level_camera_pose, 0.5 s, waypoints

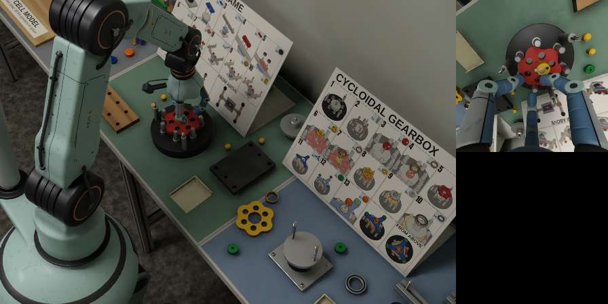R -109 1155 974, 0 100 0, 27 0 96, 31, tips 0 -24 146, 21 12 146, -21 12 146. Base. Camera 1265, 0 81 59, 100 0 0
R473789493500600500527500596031t500500500i500500500m500500500 B500500500

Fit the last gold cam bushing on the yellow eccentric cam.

R510797460500600500470500595032m499501500
